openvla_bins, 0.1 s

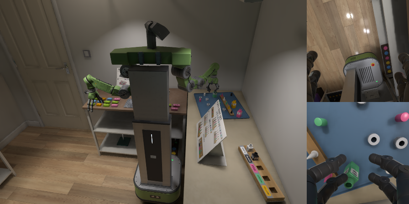R 598 -116 1902, 10 84 53, -90 -15 40, 36, tips 18 -26 147, 18 26 147, -18 26 146, -18 -26 146. L -509 34 1670, 5 84 54, 45 -50 74, 126, tips 18 74 147, 18 -74 147, -18 -74 147, -18 74 147. Base. Camera 1061, -5 -84 -54

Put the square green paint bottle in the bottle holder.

138 121 135 132 127 129 72 128 128 128 128 128 128 128 128 128 128 128 128 128 128 128 128 128 128 255 128 128 128 128 128 128 128 128 128 128 128 128 128 128 128
